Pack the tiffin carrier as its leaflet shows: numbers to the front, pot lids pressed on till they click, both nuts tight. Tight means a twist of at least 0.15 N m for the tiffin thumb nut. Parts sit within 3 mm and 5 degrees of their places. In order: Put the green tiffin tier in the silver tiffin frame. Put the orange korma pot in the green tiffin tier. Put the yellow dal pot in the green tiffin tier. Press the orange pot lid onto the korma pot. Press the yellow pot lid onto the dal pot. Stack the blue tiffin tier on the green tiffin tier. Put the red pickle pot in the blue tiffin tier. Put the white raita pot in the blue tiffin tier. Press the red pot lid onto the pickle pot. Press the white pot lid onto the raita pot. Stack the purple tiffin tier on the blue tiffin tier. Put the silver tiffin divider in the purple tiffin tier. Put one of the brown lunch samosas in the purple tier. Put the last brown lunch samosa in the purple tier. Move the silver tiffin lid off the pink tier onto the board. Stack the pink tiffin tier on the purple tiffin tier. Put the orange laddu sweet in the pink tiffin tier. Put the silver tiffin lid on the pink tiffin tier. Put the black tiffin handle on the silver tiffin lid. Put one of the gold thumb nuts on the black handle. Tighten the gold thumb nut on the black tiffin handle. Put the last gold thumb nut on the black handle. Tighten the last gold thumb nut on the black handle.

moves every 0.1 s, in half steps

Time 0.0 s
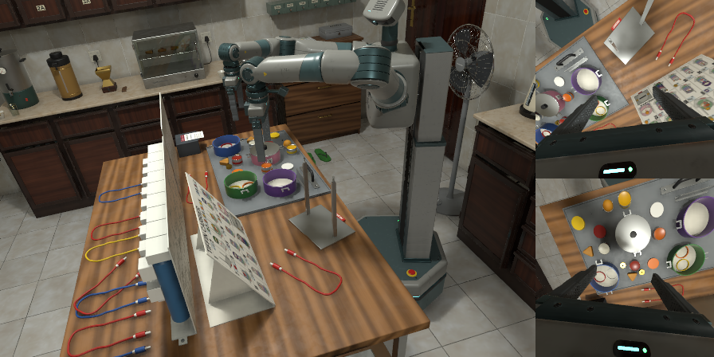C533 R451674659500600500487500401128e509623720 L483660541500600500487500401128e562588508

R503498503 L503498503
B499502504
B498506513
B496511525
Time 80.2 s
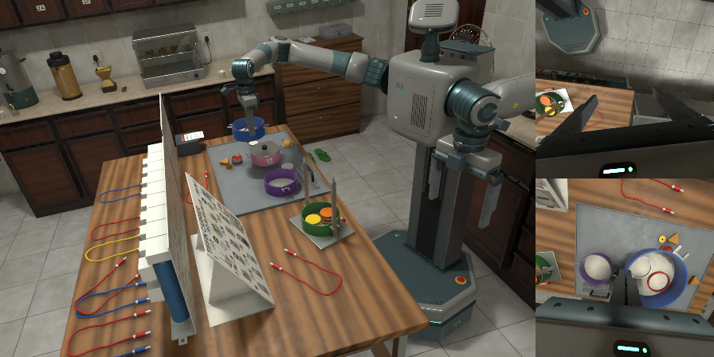C533 R467678612500600500470500595002e503616687 L600660441500600500550500413128e682588463

R556418390500524500500
R555420392500524500500
R555418392500526500500
R555420392500526500500
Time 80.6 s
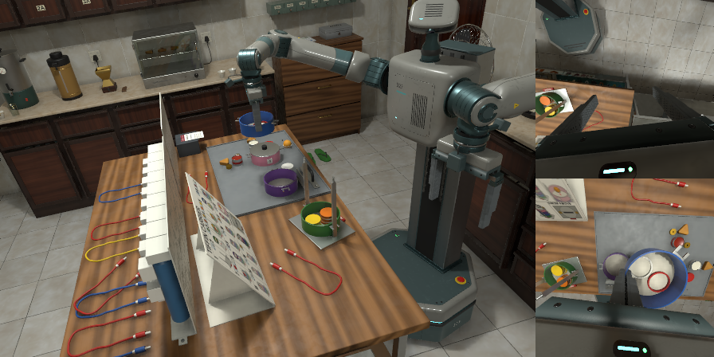C533 R477664591500600500486500599002e502606672 L600660441500600500550500413128e682588463

R556424390500526500500
R558434386500526500500
R561448381500528500500
R563468376500528500500
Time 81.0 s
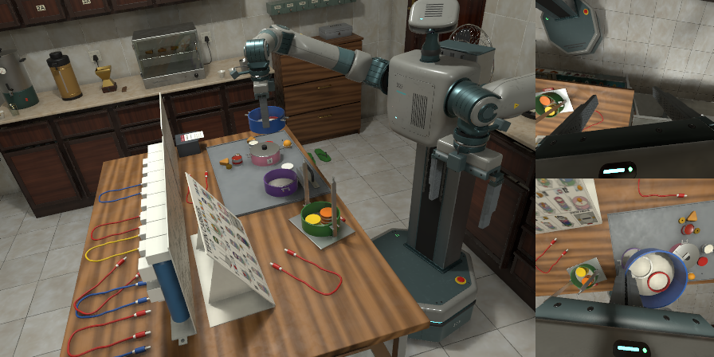C533 R486653573500600500501500600002e504598655 L600660441500600500550500413128e682588463

R563486373500530500500e524472376
R564494372499530501500
R564498372499530501500
R565498374499530501500
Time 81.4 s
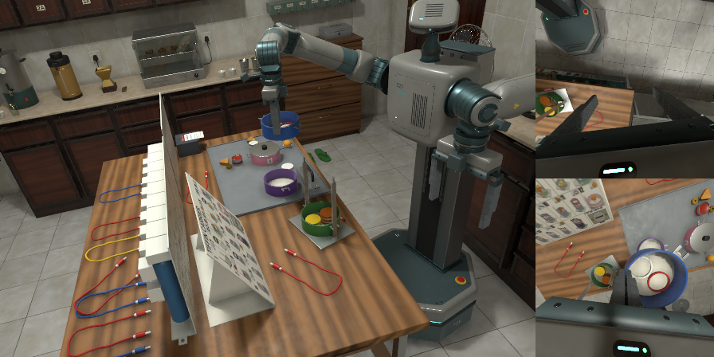C533 R496652552500600500517500598002e509594636 L600660441500600500550500413128e683588463

R566498371500530500500
R566498371500530500500
R566498371500530500500
R567498372499530501500
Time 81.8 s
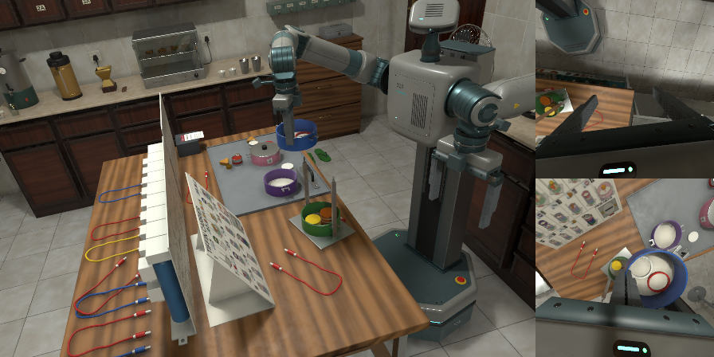C533 R506652531501600501534499594002e516593615 L600660441500600500550500413128e683588463

R562510379499528501500
R555530392499526501500
R543556419499520501500
R526582451
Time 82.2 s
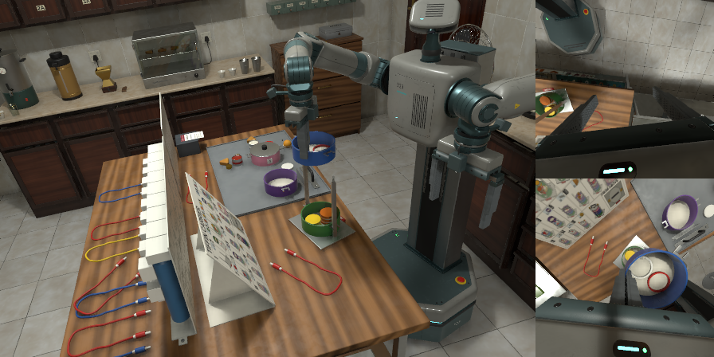C533 R514654514500600501546499589002e525596597 L600660441500600500550500413128e682588463

R512590481
R504576499
R503552503
hold
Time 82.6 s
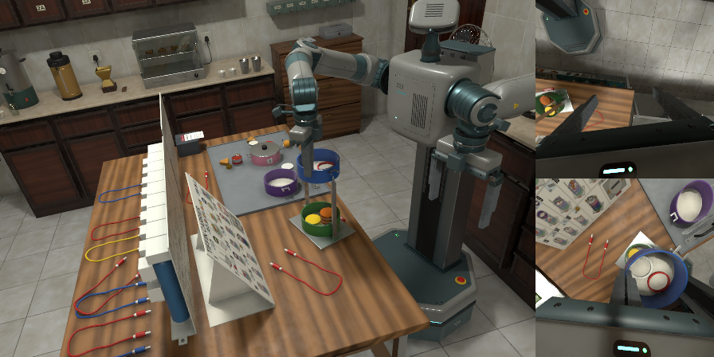C533 R516669509500600500549500587002e523602595 L600660441500600500550500413128e682588463

hold
hold
hold
hold
hold
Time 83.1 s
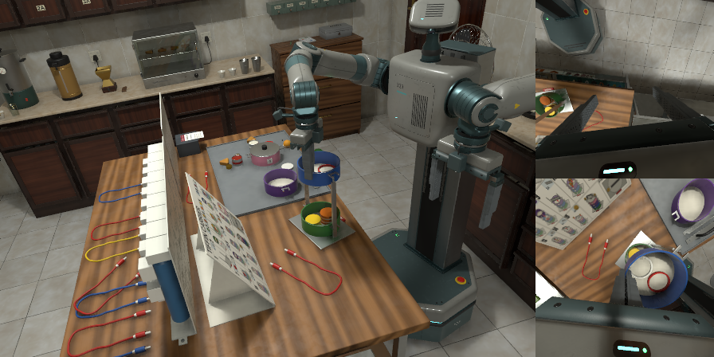C533 R516670509500600500549500587002e523603595 L600660441500600500550500413128e683588463

hold
R501498507
R500498508
hold
R501496507501500499500
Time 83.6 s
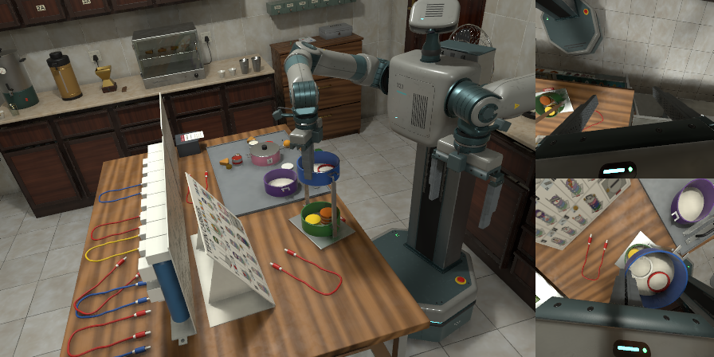C533 R516670510500600500549500587002e523603596 L600660441500600500550500413128e683588463

hold
hold
hold
R501508504
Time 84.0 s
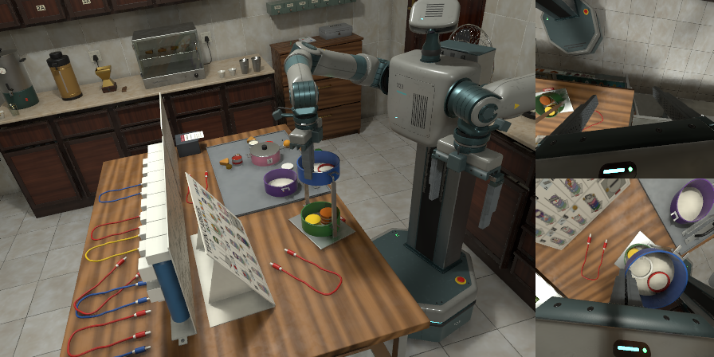C533 R516670510500600500549500587002e523603595 L600660441500600500550500413128e682588463

R501518507500498500500
R500528506
R501532504
R501534504
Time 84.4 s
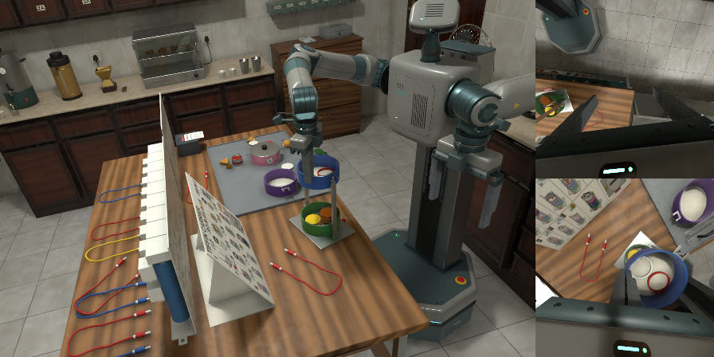C533 R516675510500600500549500587002e522605596 L600660441500600500550500413128e683588463

R503538503
R501552504
R501568504
R501584504
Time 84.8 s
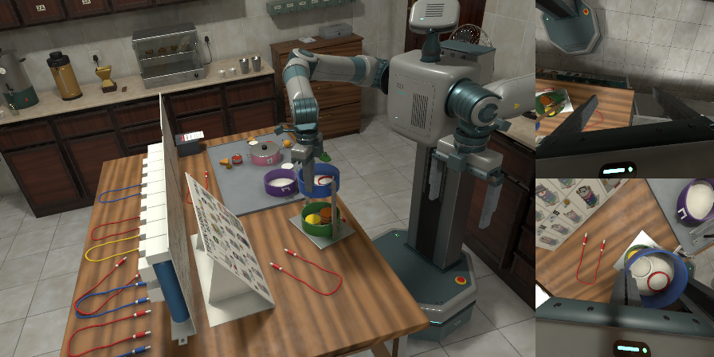C533 R516684510500600500548500588002e520608596 L600660441500600500550500413128e683588463

R501594504
R503598503
R503598503
R503590503
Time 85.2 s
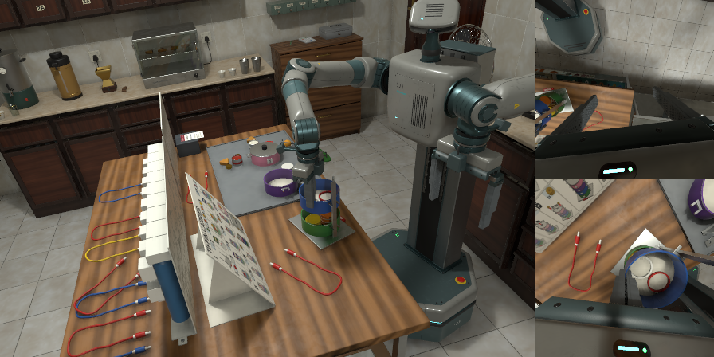C533 R516700510500600500548500588002e518617595 L600660441500600500550500413128e683588463

R501578504
R501558504
R501540504
R501522504
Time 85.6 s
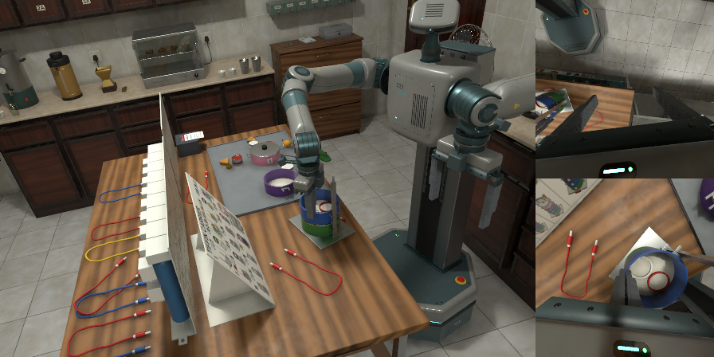C533 R516709510500600500548500587002e517623594 L600660441500600500550500413128e683588463

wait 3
R503502503500500500540
R503502503500500500540
R503502503500500500540
R503502503500500500540
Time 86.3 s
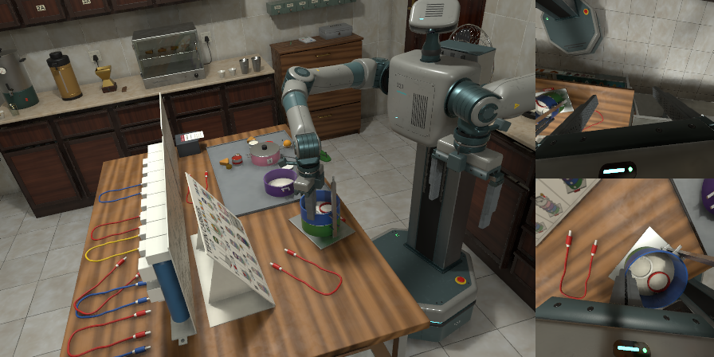C533 R516711510500600500548500587002e517623594 L600660441500600500550500413128e682588463

R503502503500500500540
R500498503500500500533
hold
hold
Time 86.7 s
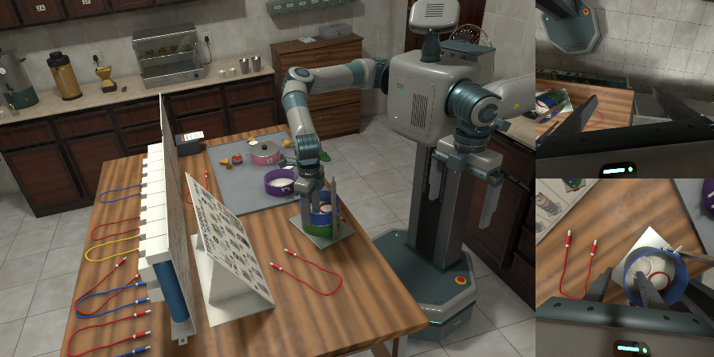C533 R516711510500600500548500587059e517624594 L600660441500600500550500413128e682588463

R498482507
R494458511500498500500
R478440529500492500500
R456434555500482500500e478460547
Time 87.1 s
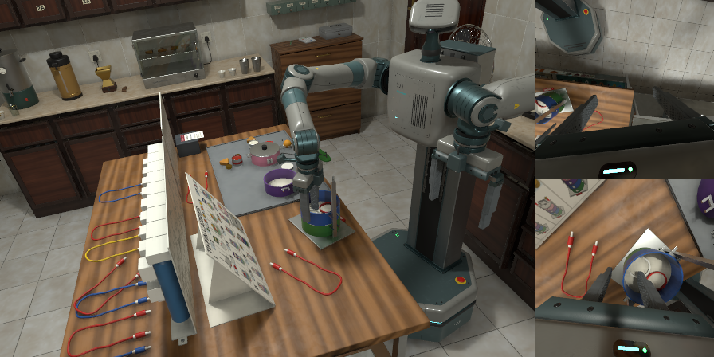C533 R515706512500600500547500588059e516621595 L600660441500600500550500413128e683588463

R431444581500476500500
R414460599500472500500
R408478607500468500500
R407490608500468500500
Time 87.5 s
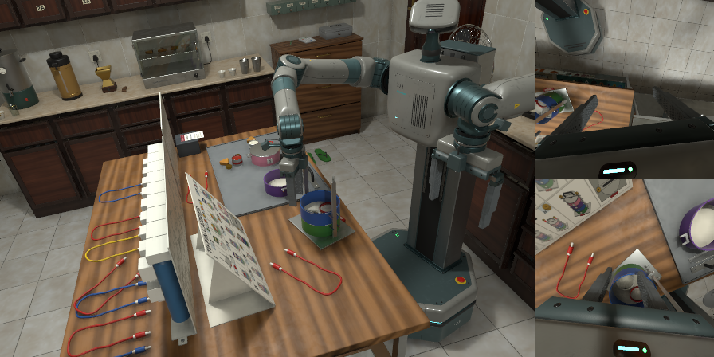C533 R503699525500600500534500594059e509616609 L600660441500600500550500413128e682588463

R405496610500466500500
R405498610500466500500
R405498610500466500500
R405500610500468500500
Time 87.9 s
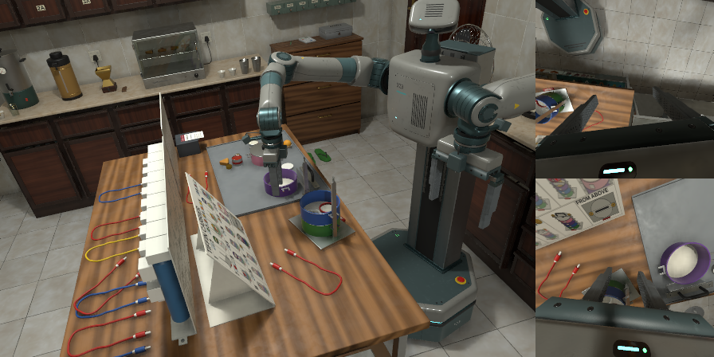C533 R488699542500600500516500599059e502617626 L600660441500600500550500413128e683588463

R404502611500468500500
R405504610500468500500
R405506610501466501500
R405508610501466501500
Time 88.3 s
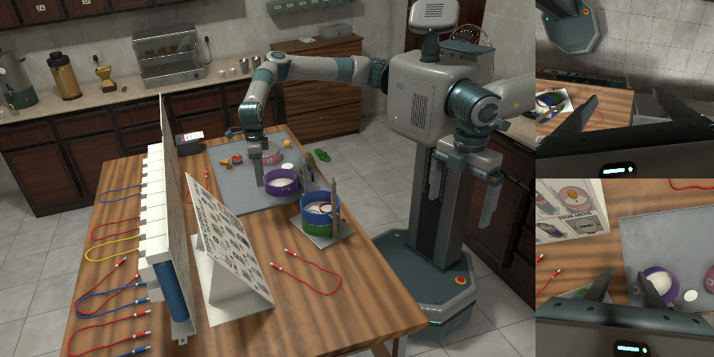C533 R474700557500600500500500600059e498620640 L600660441500600500550500413128e683588463

R412512614501468501500
R422514622500468500500e490518580
R433516628500468500500e494516588
R444516634500466500500e498514595
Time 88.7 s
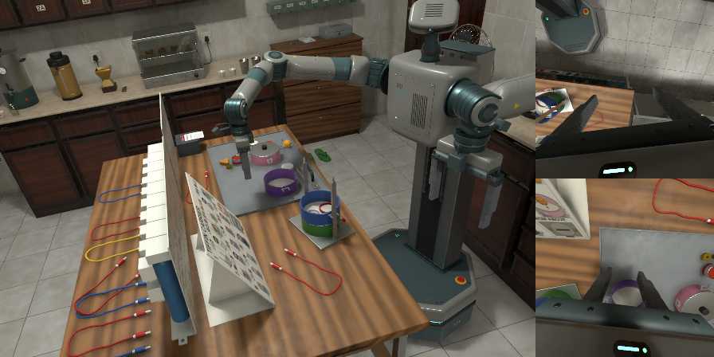C533 R459702577500600500479500598059e496623654 L600660441500600500550500413128e683588463

R454516638500466500500
R462516642500466500500
R468516642500468500500
R472518643500468500500
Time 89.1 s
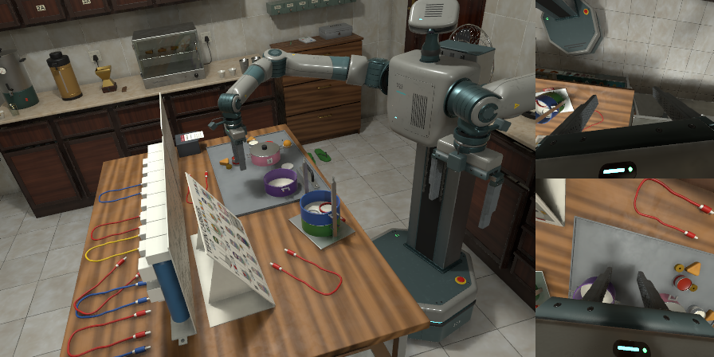C533 R452705599500600500461500592059e497625671 L600660441500600500550500413128e683588463

R474518642500468500500
R475516641501468501500
R475516641501468501500e522512586
R475518641500468500500
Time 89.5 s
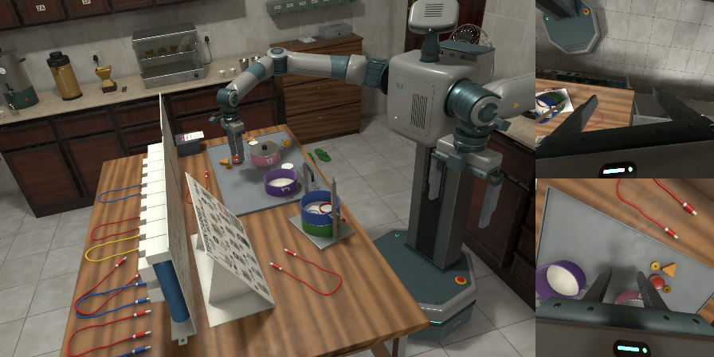C533 R447708622500600500445500584059e500628688 L600660441500600500550500413128e683588463

R475520638500470500500
R477524628500472500500
R481526605500476500500
R487526575503482500500
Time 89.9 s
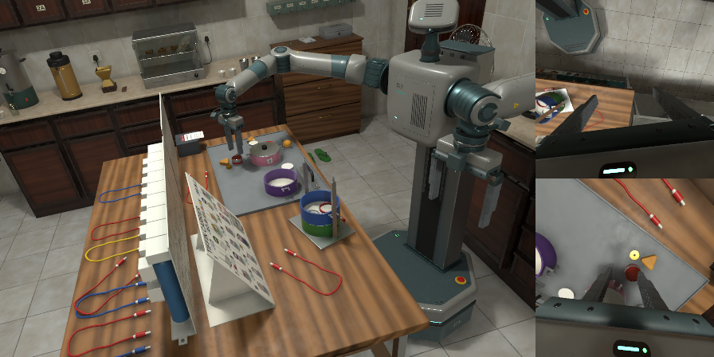C533 R443711640500600499434501575059e505631700 L600660441500600500550500413128e683588463

R493522545
hold
R500506508500498500500
R503500503
